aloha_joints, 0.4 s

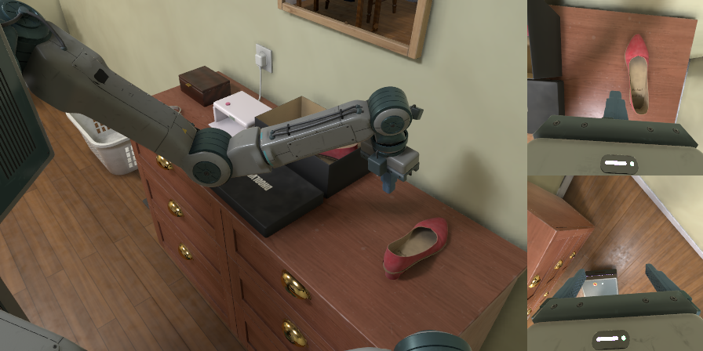R joints 48 0 68 0 -116 0, 724 -239 189, 0 0 -100, 0 -100 0, 110. L joints 49 2 63 -7 -103 41, 769 292 177, 15 15 -98, 70 -71 0, 0. Torso joints 820. Camera 603 -441 799, -11 77 -63, 99 11 -4
[0.855, 0.035, 1.102, -0.123, -1.794, 0.713, 0.00, 0.836, 0.000, 1.188, -0.002, -2.020, -0.001, 1.00, 0.820]

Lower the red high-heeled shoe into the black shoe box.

[0.950, -0.032, 0.724, -0.205, -1.550, 0.997, 0.36, 0.836, -0.001, 1.190, -0.003, -2.021, -0.001, 1.00, 0.820]
